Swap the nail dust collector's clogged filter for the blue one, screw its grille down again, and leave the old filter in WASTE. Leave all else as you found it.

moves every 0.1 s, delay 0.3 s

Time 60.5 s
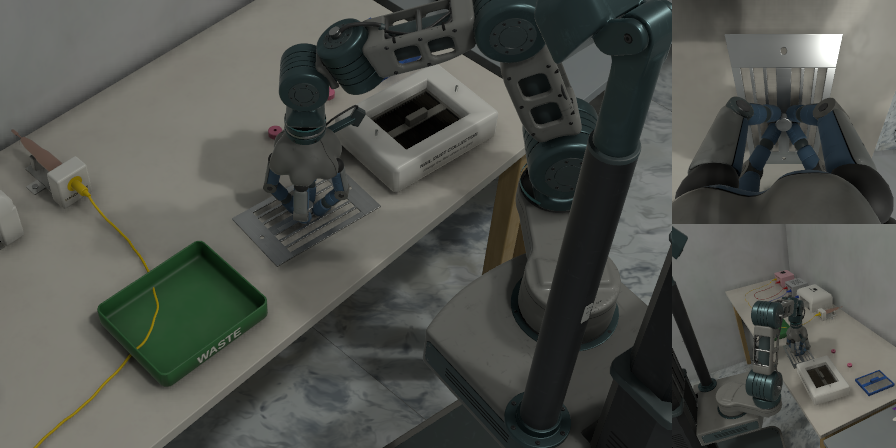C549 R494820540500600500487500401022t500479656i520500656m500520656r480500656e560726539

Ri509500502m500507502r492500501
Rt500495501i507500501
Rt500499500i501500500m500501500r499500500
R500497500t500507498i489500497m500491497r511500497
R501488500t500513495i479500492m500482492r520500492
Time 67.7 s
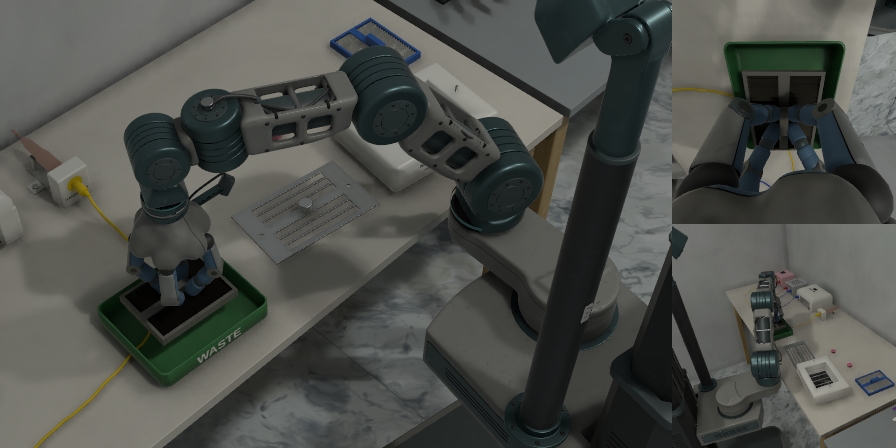C549 R450804489500600500496500400017t500482656i518500657m500517657r482500656e518738513

R501509501500499500500
R501517501e499508502
R500520501e499508502
R500519501
R501515500
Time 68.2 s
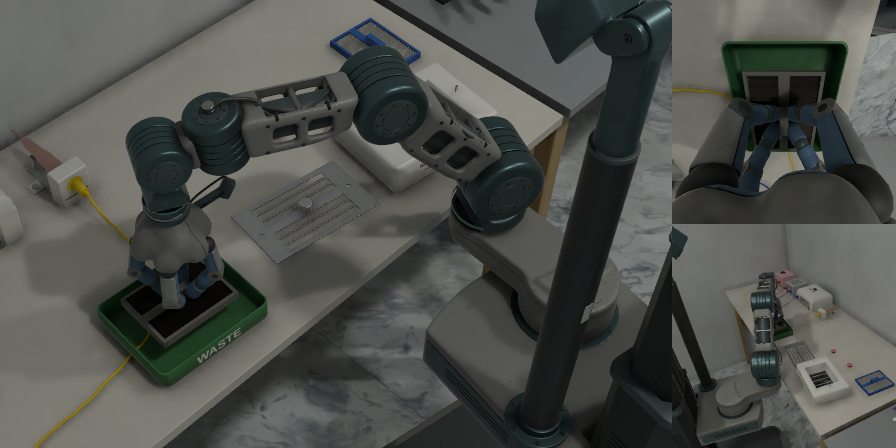C549 R450808489500600500497500400017t500482656i518500657m500517657r482500656e518739513

R500510500t500509495i484499491m500485492r515499492
R500505500t500503499i494500498m500495498r505500498
R500502500t500499500i501500500m500501500r499500500
Rt500497500i503500500m500503500r497500500
Rt500495500i505500500m500505500r495500500
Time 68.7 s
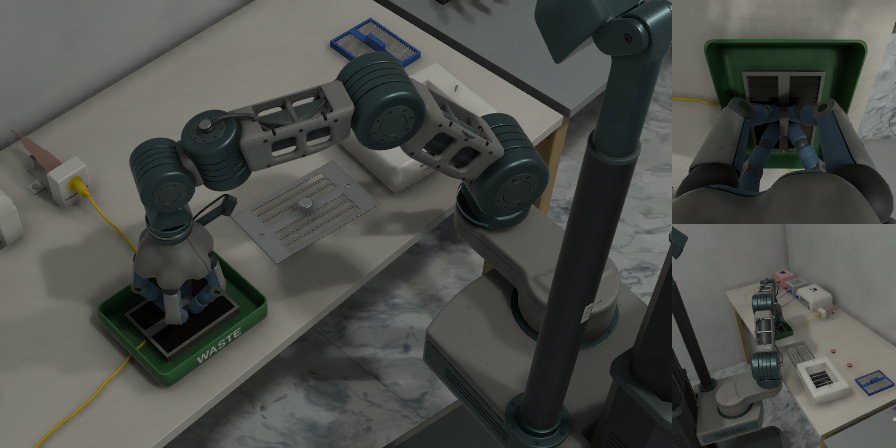C549 R450815489500600500497500400017t500481656i518500657m500518657r481500656e518741514

Rt500490500i511500500m500511500r490500500
Rt500489500i513500500m500512500r489500500
Rt500494500i512500500m500511500r493500500
Rt500499501i509500501m500508501r497500501
R500496500500501500500t500501500i499500500m500499500r502500500
R500487501500503500500t500506497i487500496m500487496r511500496
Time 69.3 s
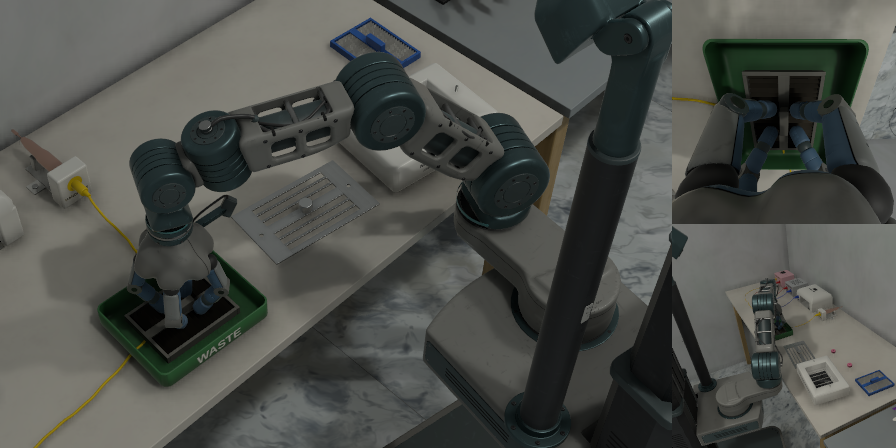C549 R450815489500600500497500400040t500470657i528500657m500529657r471500657e518741514

R503480506500506500500t500511495i477500492m500478492r519500492
R509479517500510500500t500512495i477500491m500478491r520500491
R515482530500513500500t500497502i504500502m500504502r497500502
R521486541500514500500t500491505i515500507m500515507r486500507
R524489547500513500500i517500507m500516507r484500507
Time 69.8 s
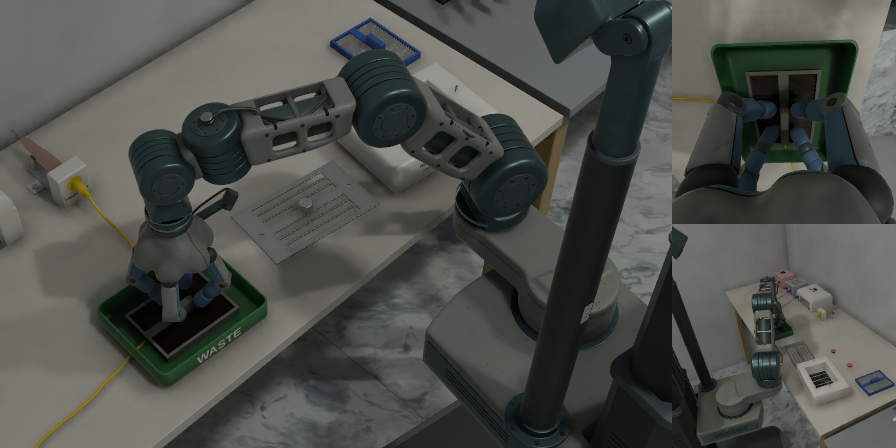C549 R451809491500600500490500400022t500478654i518500652m500518652r482500652e520738516

R525492549500513499500
R524494549500514499500
R524495550500514500500
R525496550500513500500
R526497550500513499500
